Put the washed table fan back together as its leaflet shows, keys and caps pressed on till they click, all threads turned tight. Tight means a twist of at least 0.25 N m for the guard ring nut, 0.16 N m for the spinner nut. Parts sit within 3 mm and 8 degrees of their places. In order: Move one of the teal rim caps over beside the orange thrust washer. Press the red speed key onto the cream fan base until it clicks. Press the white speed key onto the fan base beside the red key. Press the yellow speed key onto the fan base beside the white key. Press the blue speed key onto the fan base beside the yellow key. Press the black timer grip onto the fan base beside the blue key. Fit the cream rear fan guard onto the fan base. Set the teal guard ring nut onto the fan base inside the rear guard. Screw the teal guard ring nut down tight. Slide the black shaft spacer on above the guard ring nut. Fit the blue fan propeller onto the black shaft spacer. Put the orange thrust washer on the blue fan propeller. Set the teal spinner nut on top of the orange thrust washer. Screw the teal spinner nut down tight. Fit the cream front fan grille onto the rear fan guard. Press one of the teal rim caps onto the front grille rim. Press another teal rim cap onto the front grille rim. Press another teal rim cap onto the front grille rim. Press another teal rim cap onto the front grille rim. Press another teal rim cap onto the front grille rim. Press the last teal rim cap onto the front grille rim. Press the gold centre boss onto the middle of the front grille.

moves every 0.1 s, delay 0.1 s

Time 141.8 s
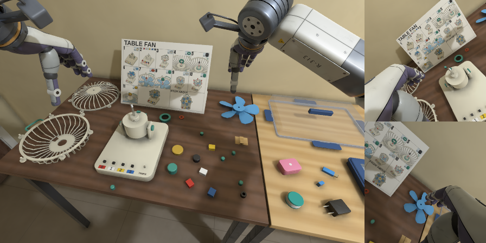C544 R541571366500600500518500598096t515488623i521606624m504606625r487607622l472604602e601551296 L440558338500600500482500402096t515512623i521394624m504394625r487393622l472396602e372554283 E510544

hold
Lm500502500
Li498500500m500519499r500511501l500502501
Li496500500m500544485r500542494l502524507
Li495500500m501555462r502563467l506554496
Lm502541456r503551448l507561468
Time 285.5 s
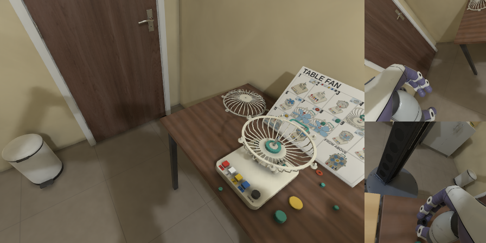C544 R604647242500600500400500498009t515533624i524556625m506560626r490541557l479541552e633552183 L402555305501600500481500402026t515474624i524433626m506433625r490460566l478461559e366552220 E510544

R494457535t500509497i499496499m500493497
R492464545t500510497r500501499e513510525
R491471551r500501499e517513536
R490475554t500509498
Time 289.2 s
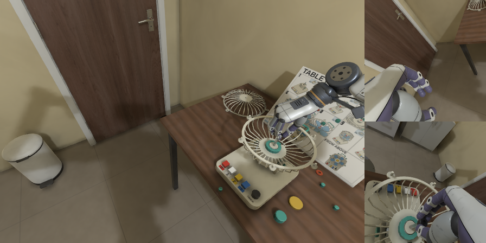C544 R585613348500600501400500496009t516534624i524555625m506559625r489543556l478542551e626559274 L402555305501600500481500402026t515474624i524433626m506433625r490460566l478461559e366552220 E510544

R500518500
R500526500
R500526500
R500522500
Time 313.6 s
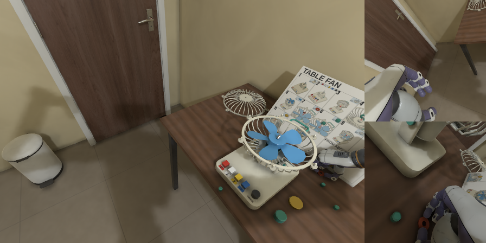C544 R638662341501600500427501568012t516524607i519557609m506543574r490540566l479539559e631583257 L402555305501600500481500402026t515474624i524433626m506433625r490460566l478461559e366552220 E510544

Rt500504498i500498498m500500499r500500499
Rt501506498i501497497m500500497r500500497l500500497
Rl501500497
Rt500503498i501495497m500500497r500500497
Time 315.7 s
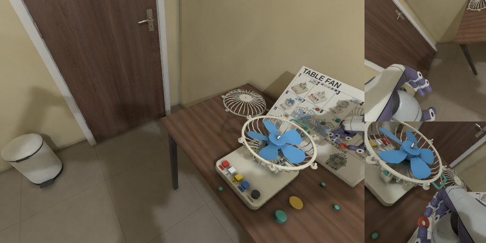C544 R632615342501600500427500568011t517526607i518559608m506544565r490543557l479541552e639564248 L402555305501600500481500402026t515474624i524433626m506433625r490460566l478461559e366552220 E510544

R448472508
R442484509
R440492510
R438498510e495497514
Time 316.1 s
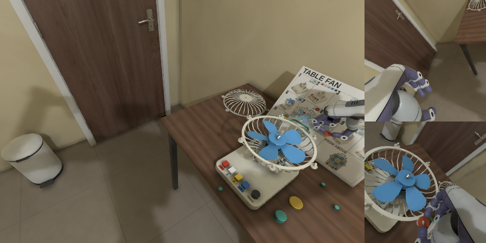C544 R614607345500600500426500567011t517526607i518559608m506544565r490543557l479541552e639561249 L402555305501600500481500402026t515474624i524433626m506433625r490460566l478461559e366552220 E510544

R438501510
R441505509
R446508508
R465516505
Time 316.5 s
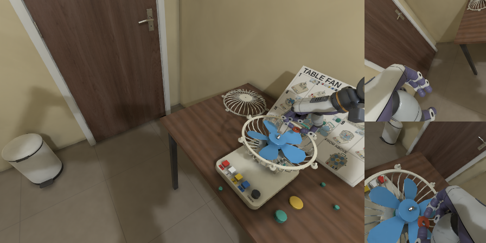C544 R591608348500600500426500567011t517526607i518559608m506544565r490543557l479541552e637561256 L402554305501600500481500402026t515474624i524433626m506433625r490460566l478461559e366552221 E510544

R483520502
R497517500
hold
Rt498502499i501494497
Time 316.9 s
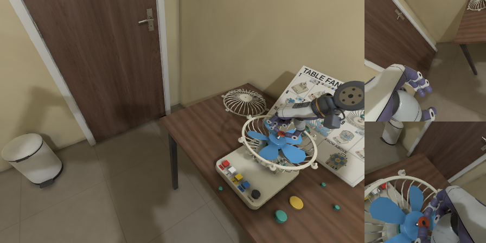C544 R584614349500600500426500567011t517526607i518559608m506544565r490543557l479541552e635563259 L402554305501600500481500402026t515474624i524433626m506433625r490460566l478461559e366552221 E510544

hold
hold
R499503501
R499506502
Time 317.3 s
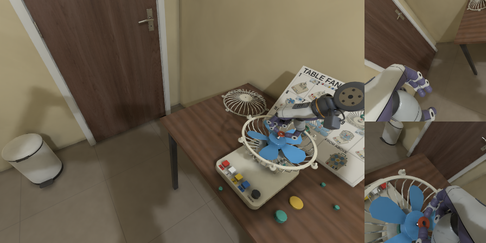C544 R585614349500600500426500567011t516526607i518559608m506544565r490543557l479541552e635563259 L402554305501600500481500402026t515474624i524433626m506433625r490460566l478461559e366552221 E510544

R499508502
R499507501
hold
R500502500
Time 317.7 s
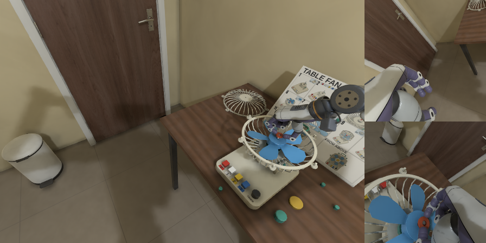C544 R584616350500600500426500567011t516526607i518559608m506544565r490543557l479541552e634564260 L402554305501600500481500402026t515474624i524433626m506433625r490460566l478461559e366552221 E510544

hold
hold
hold
R500503500
R500507500
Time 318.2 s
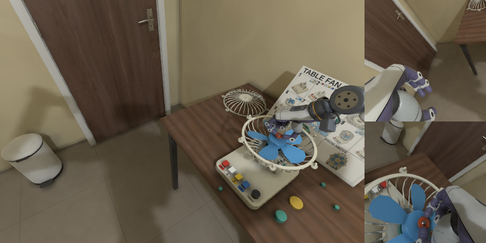C544 R584616350500600500426500567011t516526608i518559608m506544565r490543557l479541552e634565260 L402554305501600500481500402026t515474624i524433626m506433625r490460566l478461559e366552221 E510544

R500509500
R500509500
hold
hold
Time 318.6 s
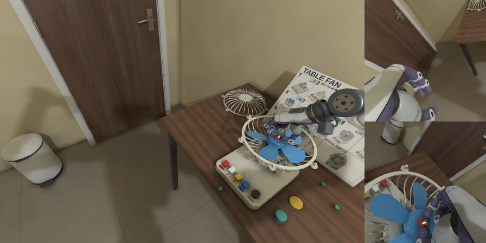C544 R584619350500600500426500568011t516526607i518559608m506544565r490543557l479541552e634566260 L402554305501600500481500402026t515474624i524433626m506433625r490460566l478461559e366552221 E510544

hold
hold
Rt500502499i501495498
Rt500501499i500498499
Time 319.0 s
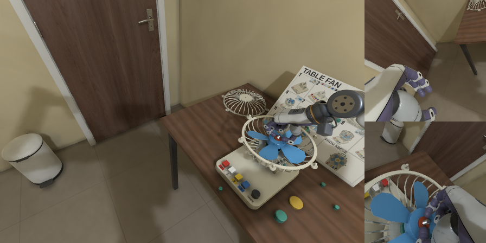C544 R584619350500600500426500568011t516526607i518559608m506544565r490543557l479541552e634566260 L402554305501600500481500402026t515474624i524433626m506433625r490460566l478461559e366552221 E510544

Rt500499500i500501500
Rt500496501i500503500
Rt499494502i499506500
Rt500493500i499513499m500499504r500500502l500500502
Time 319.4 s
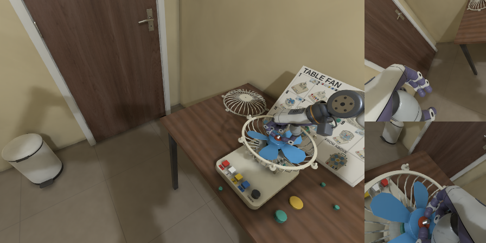C544 R584620350500600500426500567012t516525607i518560608m506544565r490543557l479541552e634566260 L402554305501600500481500402026t515474624i524433626m506433625r490460566l478461559e366552221 E510544

Ri498512499m500500506r500497504l500499503
Rt501498498i499508499m500499507r500497504
Rt501502499i500501500m500500505r500498504l501498503
Rt501504499m500500504r500499503l501498503
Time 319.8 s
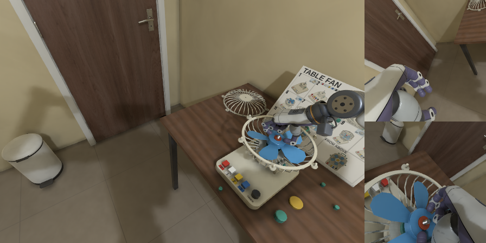C544 R584620350500600500426500567025t516518607i517573607m506543571r490540561l478540555e634566260 L402554305501600500481500402026t515474624i524433626m506433625r490460566l478461559e366552221 E510544

Rr500500502
Rr500500502l500500502
hold
Rr500500502
R500496500r500501501l500501501
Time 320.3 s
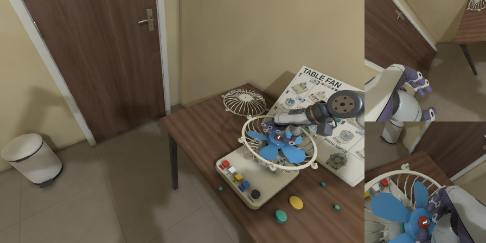C544 R584620350500600500426500567020t517522606i517572608m506544574r490539565l479538559e634566260 L402554305501600500481500402026t515474624i524433626m506433625r490460566l478461559e366552221 E510544

R500487500r500501501
R500480501e501489500
R500476501
R500481500
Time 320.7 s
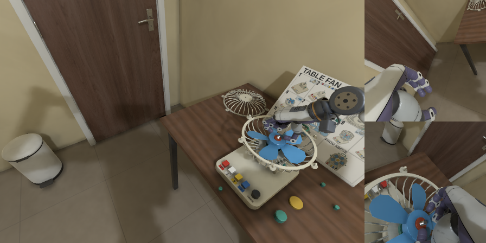C544 R584615350500600500426500567020t517522606i517572608m506544574r490540566l478539559e634563260 L402555305501600500481500402026t515474624i524433626m506433625r490460566l478461559e366552220 E510544

hold
hold
hold
hold
Rt501498504i500503506m500500504
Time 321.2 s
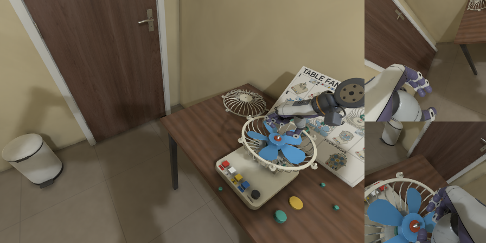C544 R584612350500600500426500567020t517522606i517572608m506544574r490540566l478539559e634562260 L402555305501600500481500402026t515474624i524433626m506433625r490460566l478461559e366552220 E510544

Rt501489513i501514515m499505522
Rt501477517i501526516m498527543
Rt500470512i504528509m498552544
Rt500477504i505516502m499551527
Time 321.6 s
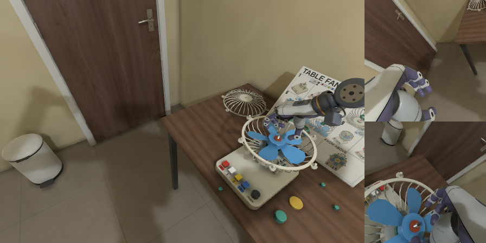C544 R584612350500600500426500567055t518506622i517593625m504557609r490540566l478539559e635562260 L402555305501600500481500402026t515474624i524433626m506433625r490460566l478461559e366552220 E510544

Rt498488500i505505500m503537508
Rt498496499i503502499m502517500
hold
Rt499499500
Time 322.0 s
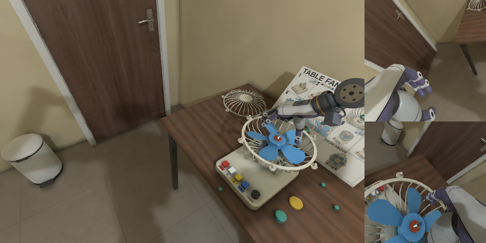C544 R584612350500600500426500567096t516488623i523604625m506605626r490540566l478539559e635562260 L402555305501600500481500402026t515474624i524433626m506433625r490460566l478461559e366552220 E510544

Ri501503499
hold
R500498499t500505501i501497500m500494500
R500491495500497500500t500512501i500489500m500488500
R500483487500494500500t500513501m500488500
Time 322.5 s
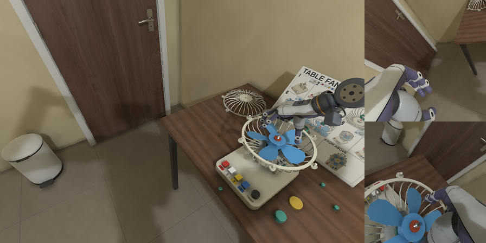C544 R584611350500600500426500567095t515491624i524599626m506602625r490540566l478539559e635562260 L402555305501600500481500402026t515474624i524433626m506433625r490460566l478461559e366552220 E510544

R499484470500490500500t500513500m500488500
R499491454500487500500t500512500i500493499m500488500
R499498443500486500500t500513500i500489500m500488500
R499500441500486500500t500506500i500488500m500494500
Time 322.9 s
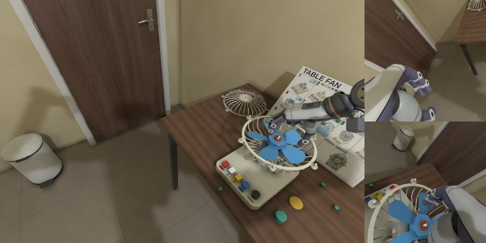C544 R584606335500600501417500555060t515510624i523586625m506584625r490540566l478539559e639561250 L402555305501600500481500402026t515474624i524433626m506433625r490460566l478461559e366552220 E510544

R498500440499486500500t500504500i500495500m500495500
R498501441499486500500t500498500i501500500m501500500
R498502441499486501500t500504500i500499500m500497500r500500499l500500499
R499507444499485501500t500503500i500498500m500498500r499500500l501500500
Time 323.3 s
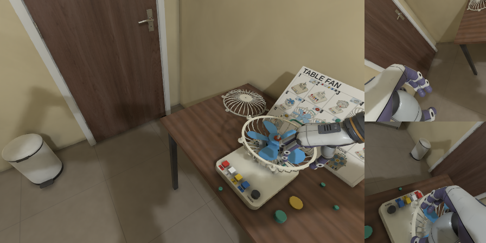C544 R583606316501600501409500541054t515512624i524581625m506581625r490540566l478539559e642561237 L402555305501600500481500402026t515474624i524433626m506433625r490460566l478461559e366552220 E510544

R499522457499484501500r500500499
R500539473499484500500t499500500i500499500r500500501
R499554487499485500500t499500500e499508506
R500558496500486500500e498510514
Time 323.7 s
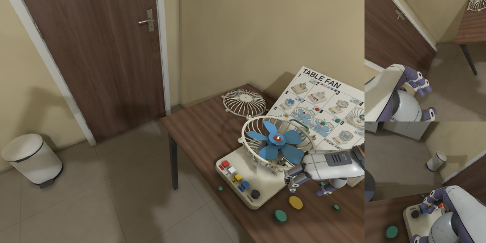C544 R583616301500600500403500522049t515515624i524579625m506579625r490540566l479539559e643561226 L402555305501600500481500402026t515474624i524433626m506433625r490460566l478461559e366552221 E510544

R500559499500486500500
R501557499500486500500
R500551500500488500500
R500541500500491500500
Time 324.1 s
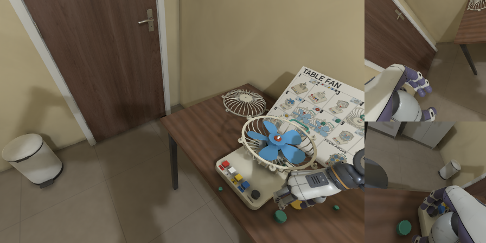C544 R583638300500600500400500504049t515515624i524579625m506579625r490540566l479539559e642566232 L402555305501600500481500402026t515474624i524433626m506433625r490460566l478461559e366552220 E510544

R500525500500495500500
R500511500
hold
hold
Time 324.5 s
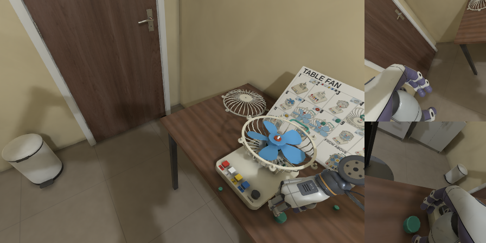C544 R583647300500600500400500498049t515515624i524579625m506579625r490540566l479539559e641570237 L402555305501600500481500402026t515474624i524433626m506433625r490460566l478461559e366552220 E510544

hold
R499506499
R499513498500499499500
R498518497
R499518498
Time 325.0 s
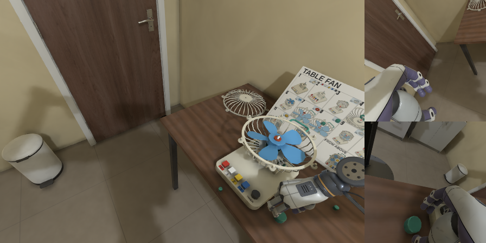C544 R582650300500600500400500497049t515515624i524579625m506579625r490540566l479539559e641571237 L402555305501600500481500402026t515474624i524433626m506433625r490460566l478461559e366552220 E510544

R500517500
R500515500
R500510500
hold
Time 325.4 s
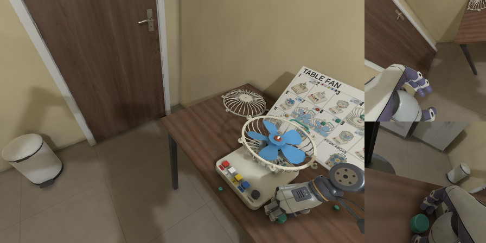C544 R582656299500600500400500497049t515515624i524579625m506579625r490540566l479539559e640574238 L402555305501600500481500402026t515474624i524433626m506433625r490460566l478461559e366552220 E510544

hold
Rt500505500i500495500m500495500
hold
Rt500505500i500495500m500495500
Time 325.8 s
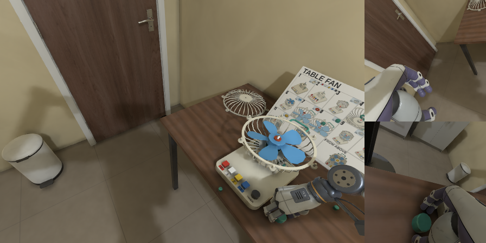C544 R582656299501600500400501497047t515516624i524578625m506578625r490540566l479539559e640574238 L402555305501600500481500402026t515474624i524433626m506433625r490460566l478461559e366552220 E510544

Rt500504500i500495500m500495500
Rt500504500i500495500m500495500
Rt500504500i500495500m500495500
Rt500504500i500495500m500495500
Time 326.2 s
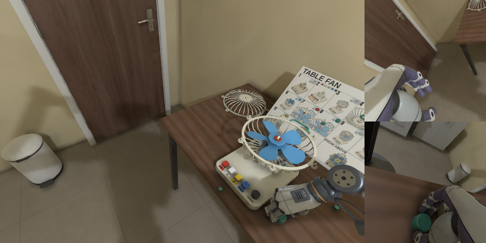C544 R582656299501600500400501497033t515522624i524570625m506570625r490540566l479539559e640574238 L402555305501600500481500402026t515474624i524433626m506433625r490460566l478461559e366552220 E510544

Rt500505500i500495500m500495500
Rt500500499i500494500m500500499
Rt500504499i500498499m500498499
Rt501512497i499496498m500495498r500500498l500500498
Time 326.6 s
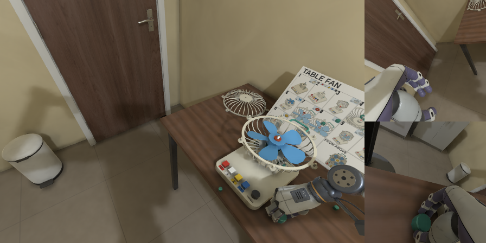C544 R582656299501600500400501497029t515523625i524566626m506567626r490540566l479539559e640574238 L402555305501600500481500402026t515474624i524433626m506433625r490460566l478461559e366552220 E510544

Rt502518496i499495498m500493498r500500497
Rt501513497i499495499m500494498l501500497
Rr500500497
Ri499494499r500500497l501500497
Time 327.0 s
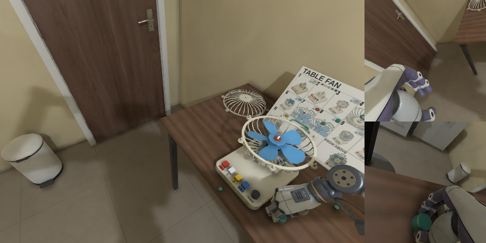C544 R582656299501600500400501497026t515526624i524566625m506567625r490540563l479539557e640574238 L402555305501600500481500402026t515474624i524433626m506433625r490460566l478461559e366552220 E510544

Rm500493498r500500497
Rt501512498i499493498r500500497l500500498
Rr500500497l500500498
R500494500t501513497l500500498
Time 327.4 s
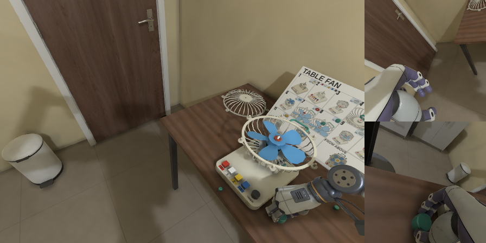C544 R582656299501600500400501497026t515525624i524566626m506567625r490540560l479539554e640574238 L402555305501600500481500402026t515474624i524433626m506433625r490460566l478461559e366552220 E510544

R500485500500499500500t501514496r500501498l500501498
R500471501500496500500e503488498
R500458500500493500500e503484499
R500448500500489500500r499501499l500501499
